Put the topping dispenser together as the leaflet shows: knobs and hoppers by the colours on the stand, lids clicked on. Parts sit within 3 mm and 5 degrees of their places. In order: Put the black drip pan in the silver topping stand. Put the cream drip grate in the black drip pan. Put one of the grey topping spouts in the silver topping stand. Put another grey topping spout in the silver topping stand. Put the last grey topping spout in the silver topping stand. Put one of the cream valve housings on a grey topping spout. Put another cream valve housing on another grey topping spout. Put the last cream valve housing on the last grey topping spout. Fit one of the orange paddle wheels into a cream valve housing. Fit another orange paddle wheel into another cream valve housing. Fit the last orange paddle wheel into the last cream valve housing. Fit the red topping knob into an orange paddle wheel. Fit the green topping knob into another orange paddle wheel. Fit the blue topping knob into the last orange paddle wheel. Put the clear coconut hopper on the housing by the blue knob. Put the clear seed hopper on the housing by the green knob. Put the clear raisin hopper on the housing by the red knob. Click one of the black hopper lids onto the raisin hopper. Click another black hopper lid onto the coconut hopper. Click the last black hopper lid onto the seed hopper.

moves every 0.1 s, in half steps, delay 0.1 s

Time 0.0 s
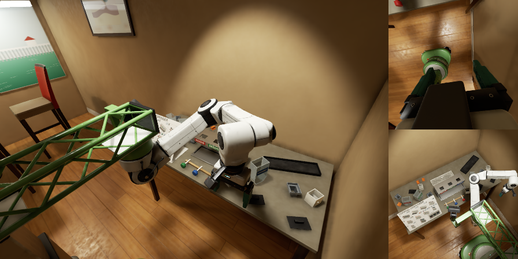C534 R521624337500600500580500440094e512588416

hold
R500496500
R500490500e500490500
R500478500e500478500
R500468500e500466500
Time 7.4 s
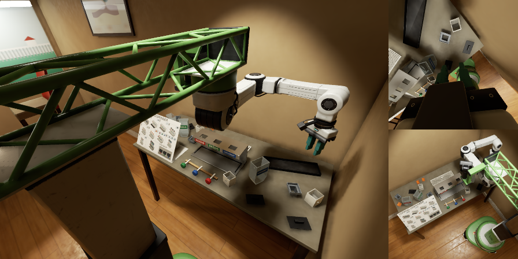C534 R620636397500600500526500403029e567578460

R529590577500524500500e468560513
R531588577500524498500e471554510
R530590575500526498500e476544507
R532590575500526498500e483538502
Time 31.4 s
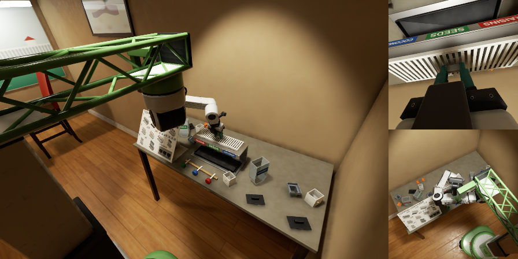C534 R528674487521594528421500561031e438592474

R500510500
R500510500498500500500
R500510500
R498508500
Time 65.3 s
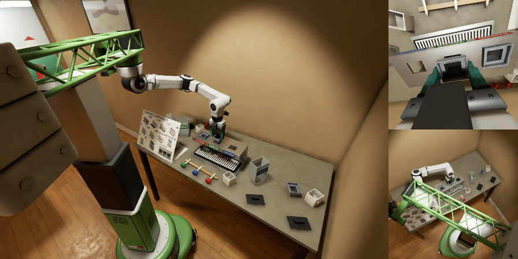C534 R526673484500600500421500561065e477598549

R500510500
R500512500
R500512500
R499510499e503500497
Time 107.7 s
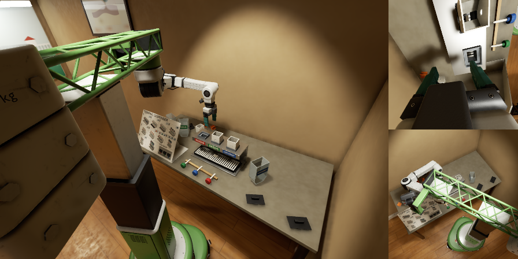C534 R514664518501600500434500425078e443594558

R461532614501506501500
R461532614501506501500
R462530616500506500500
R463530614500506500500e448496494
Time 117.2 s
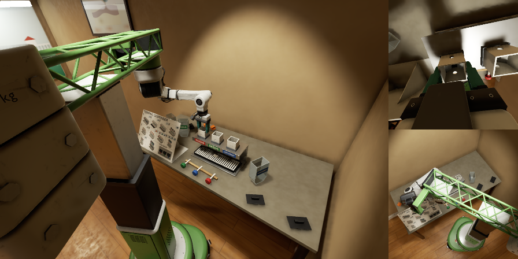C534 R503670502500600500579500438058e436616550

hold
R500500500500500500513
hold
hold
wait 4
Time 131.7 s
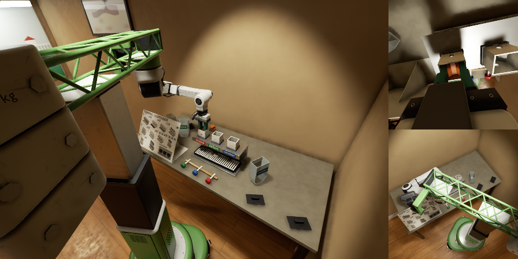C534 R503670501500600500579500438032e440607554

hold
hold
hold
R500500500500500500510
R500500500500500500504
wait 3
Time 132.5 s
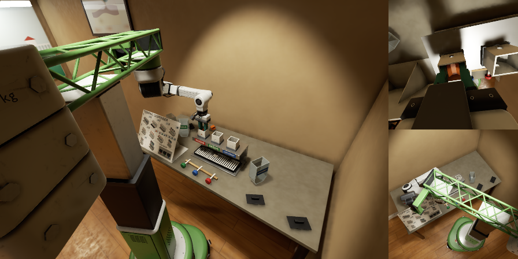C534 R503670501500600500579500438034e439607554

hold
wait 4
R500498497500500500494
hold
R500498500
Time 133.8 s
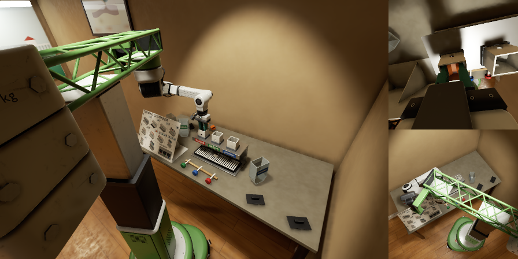C534 R503669501500600500579500438027e440607554

R500464500500500500503
R499466499
R500476497
hold
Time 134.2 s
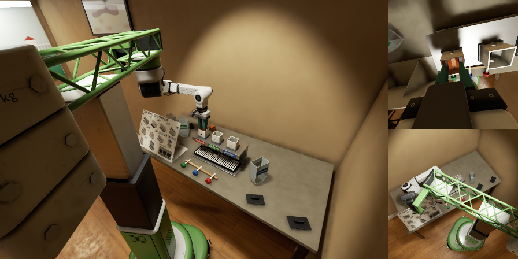C534 R503663501500600500579500438030e440605555

hold
hold
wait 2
R500472506500500500523
R502450518
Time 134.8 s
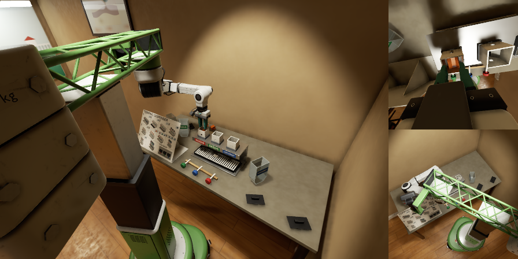C534 R503661501500600500579500438030e441604556

R504472554e471466511
R505510588e448476506
R507538606e442490500
R507552606501502499500e450502494
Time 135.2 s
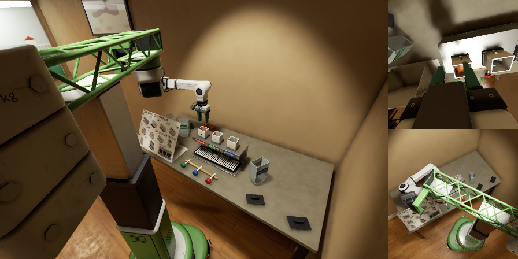C534 R504661517500600499579500438053e432599557

R508558604e463508493
R508558604e473510494
R508558604e486512495
R507558606e494514494
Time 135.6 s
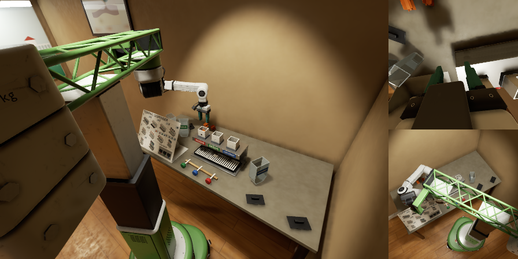C534 R506671537500600500578500438053e427600556

R508558604e503516494
R508558604e513518495
R507558603500502500500e521520495
R508558602e530522495
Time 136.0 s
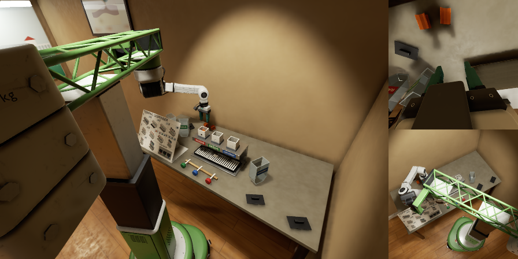C534 R507684559500600500578500437053e427603555

R510556603e538522495
R511556602e549524494
R510550595e551522493
R508544579e552518492
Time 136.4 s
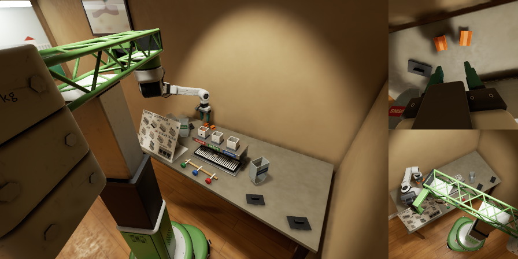C534 R509697583500600499578500437053e438609553

R506532558
R507520537503502500500
R506510517
R503502506501500499500
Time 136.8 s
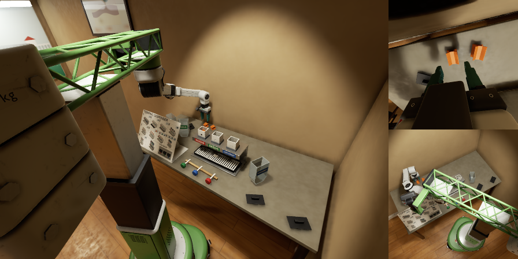C534 R510703592499600500577500436053e445612552

hold
hold
hold
hold
hold
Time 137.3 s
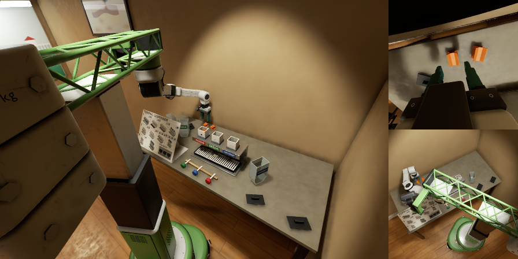C534 R510703592500600500577500436053e445612552

R501526501
R503552500
R503558497
R500542500
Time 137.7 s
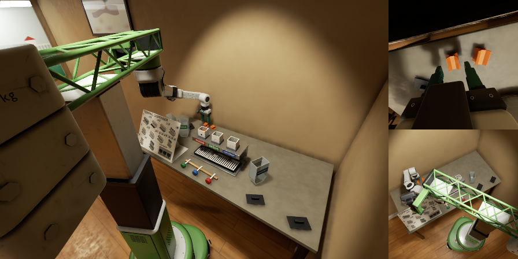C534 R510711592500600500577500436053e449616549

R500524500
hold
hold
hold
hold
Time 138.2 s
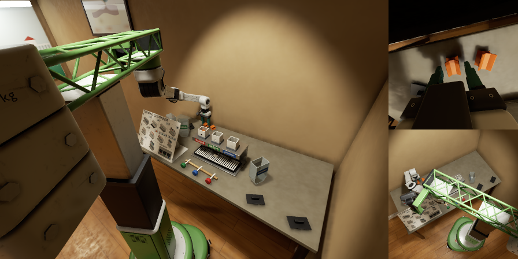C534 R510714593500600500577500436053e451618548

R500498500500500500469
hold
hold
R499500499
hold
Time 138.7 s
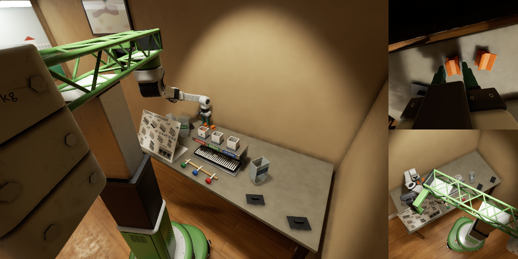C534 R510714593500600500577500436033e451618548

hold
hold
hold
R500484500
R500452500
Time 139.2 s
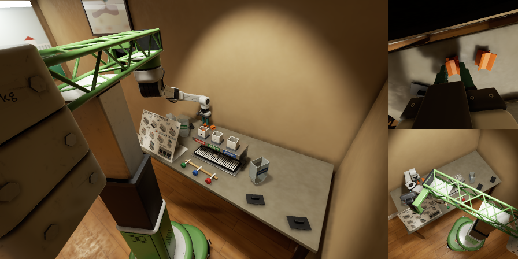C534 R510713592500600500577500436032e450617549

R501416496e460454528
R501390487e453440532
R506390462e450444527
R511406428e452456518
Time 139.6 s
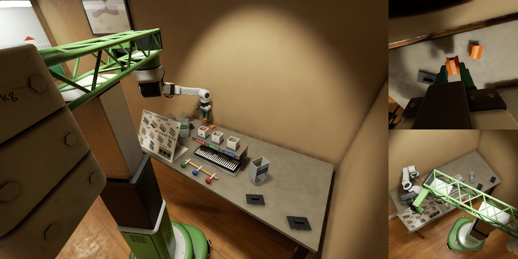C534 R510696591500600501577500436032e443609553

R514428398499498501500e462468511
R515440385e473476508
R517446381e486482506
R518448379e497484506
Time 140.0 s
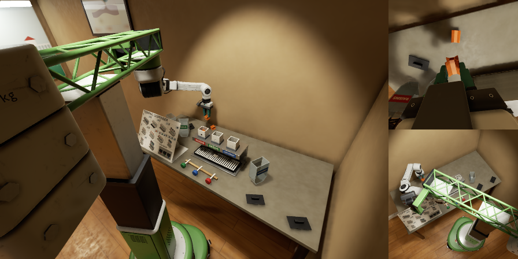C534 R514679566500600501578501437032e434601556

R521448379e509484505
R519450378e518490504
R518448379e530490503
R519448381e541490503
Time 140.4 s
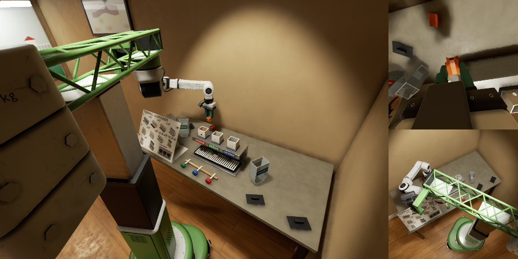C534 R517670544500600501578500437032e436599557

R519448381500498500500e554490501
R517450381e562492498
R517450381e571494495
R518450382e580494491
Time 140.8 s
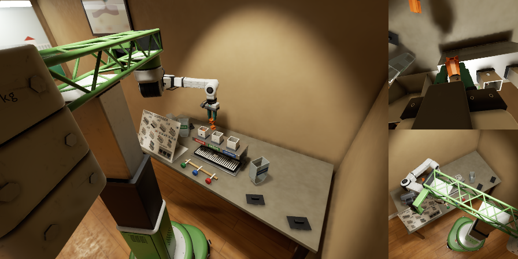C534 R521658516500600501578501438032e450596557

R518448382e590492486
R517450381e597494479
R515470391e595498472
R513506408499498501500
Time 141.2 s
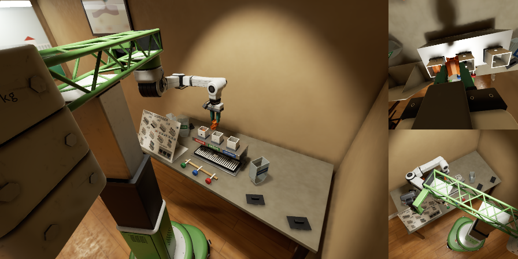C534 R525649492500600501578501438032e470595553

R508534436
R505542469
R503532491
hold
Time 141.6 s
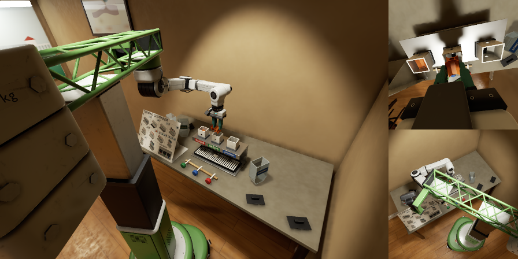C534 R526656483499600500579501439032e476600549

hold
hold
R500500500
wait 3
R500502500
R497506500501500501500
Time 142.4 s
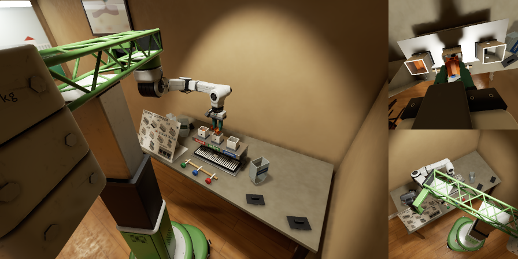C534 R526656484499600500579501439032e476601549

R496510502503500503500
R497510500504500504500
R500510500504500504500
R500512500504500504500
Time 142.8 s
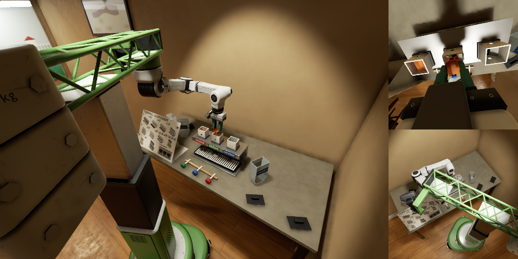C534 R525658484497600503579504439032e477601548

R500512500504500504500
R500510500503500506500
R500510500503500506500
R500512500
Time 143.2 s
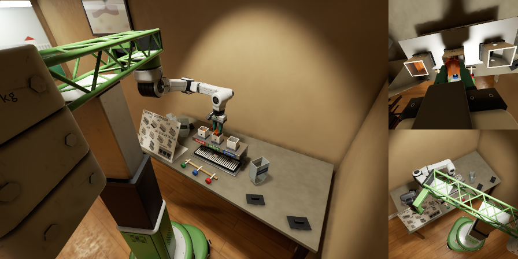C534 R525661484493600505579509439032e480602546

R499512499
R499510499e501498499
R500510500
R501510499
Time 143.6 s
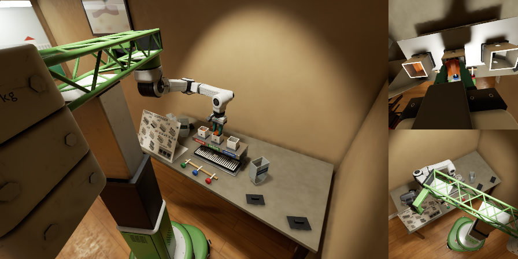C534 R525664484493600506578509439032e480602546

R501512499
R500512500
R501508499
R503502497
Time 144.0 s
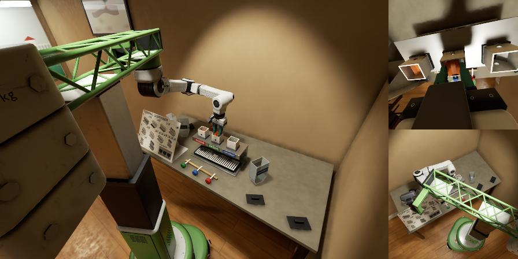C534 R525666484493600506579509439032e480603546

R503502497496500493500
R501504499490500485500
R500508500490500488500
R500510500494500494500
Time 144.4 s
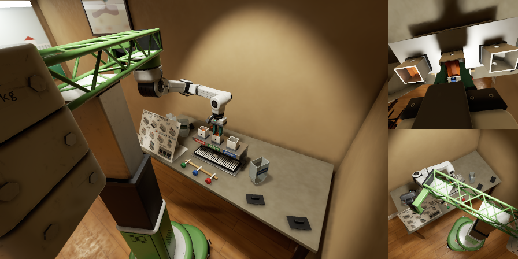C534 R526667483500600501579500439032e474605547

R499510501
R497510503
R499510501
R500510500
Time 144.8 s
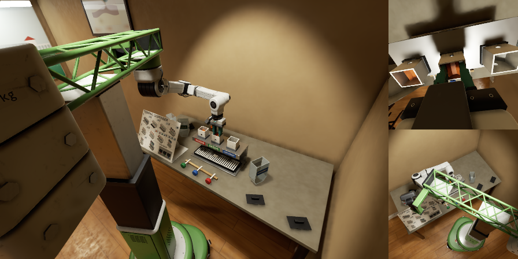C534 R526669484500600500579500438032e473607547

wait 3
R500500500500500500510
R500500500500500500504
hold
hold
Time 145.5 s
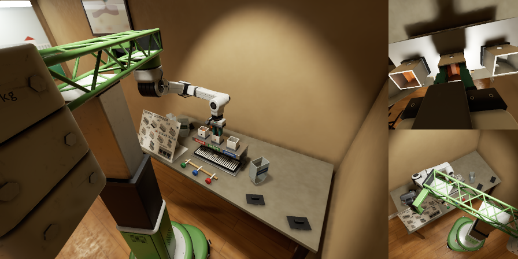C534 R526670484500600500579500438032e473607547

hold
hold
hold
hold
R499500499500500500494
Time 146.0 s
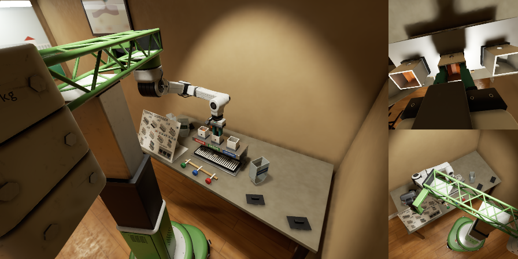C534 R526670484500600500579500438033e473607547

hold
hold
hold
R500492500
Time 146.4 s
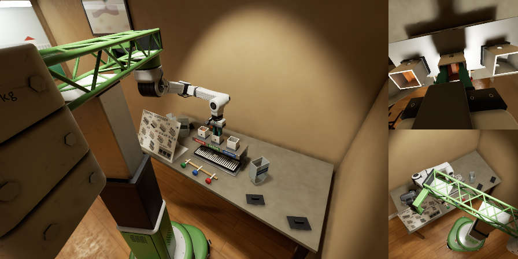C534 R525670484500600500579500438027e473607547

R500476500
R500466500500500500503e509478505
R500466500
R500474500
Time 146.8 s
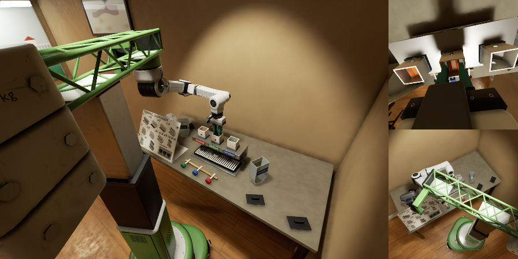C534 R526665484500600500579500439027e473605548

R500486500
R500494500500500500503
hold
R500500500
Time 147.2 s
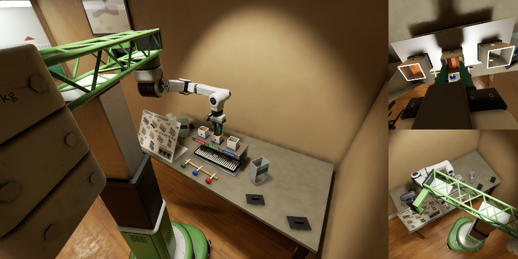C534 R525663484500600500579500438030e474603548

hold
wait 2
R500472506500502500523
R501450520500506500500
R500470558500508500500
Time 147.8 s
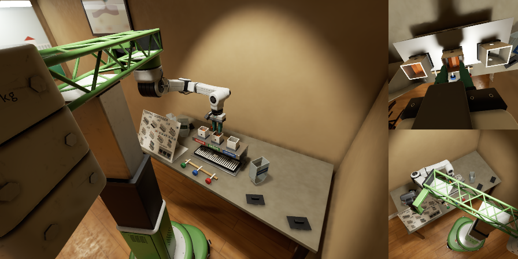C534 R526658485500600500578500437030e473600550

R500512593500508500500e433482530
R499540612500508500500
R500552610500508500500
R499558609500508500500
